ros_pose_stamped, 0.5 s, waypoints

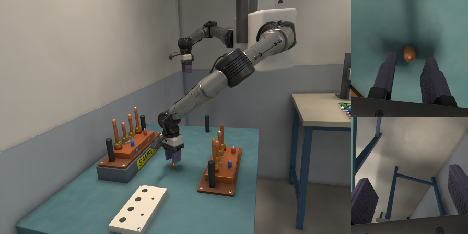R 308 -398 323, 0 0 -100, 0 -100 0, 94. L 548 282 49, 0 0 -100, 50 -86 0, 34. Base. Camera 675 1197 519, -16 -94 -30, -98 19 -8
right_pose: {position: {x: 0.3084, y: -0.3985, z: 0.3227}, orientation: {x: -1.000, y: 0.000, z: 0.000, w: 0.000}}
right_gripper: {position: 0.0940}
left_pose: {position: {x: 0.5484, y: 0.2820, z: 0.0489}, orientation: {x: -0.965, y: -0.261, z: -0.001, w: 0.001}}
left_gripper: {position: 0.0344}
base: {forward: 0.0000, left: 0.0000, turn_left: 0.000}

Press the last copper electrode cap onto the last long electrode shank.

right_pose: {position: {x: 0.3083, y: -0.3986, z: 0.3228}, orientation: {x: -1.000, y: 0.000, z: 0.000, w: 0.000}}
left_pose: {position: {x: 0.5481, y: 0.2827, z: 0.0149}, orientation: {x: -0.965, y: -0.261, z: -0.001, w: 0.001}}
left_gripper: {position: 0.0004}
base: {forward: 0.0001, left: -0.0001, turn_left: 0.000}
